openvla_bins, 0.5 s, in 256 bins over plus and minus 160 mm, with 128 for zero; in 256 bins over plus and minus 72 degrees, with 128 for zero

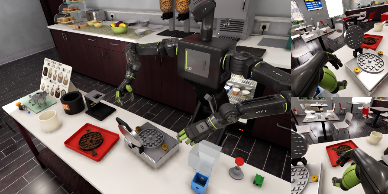R -108 28 1121, 27 96 1, -94 27 -23, 40, tips 15 19 124, 24 74 126, 6 74 125, -10 40 66, -21 39 60. L 178 182 865, -27 57 78, 87 -19 45, 40, tips 15 -19 124, 24 -74 125, 6 -75 125, -10 -40 66, -21 -39 59. Base. Camera 1626, -8 -83 -54

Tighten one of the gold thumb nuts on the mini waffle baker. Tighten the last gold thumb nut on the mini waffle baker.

122 112 140 106 127 121 107 128 128 128 128 128 128 128 128 128 128 128 128 128 128 128 154 123 116 155 77 109 107 128 128 128 128 128 128 128 128 128 128 128 128 128 128 128 128 128 128
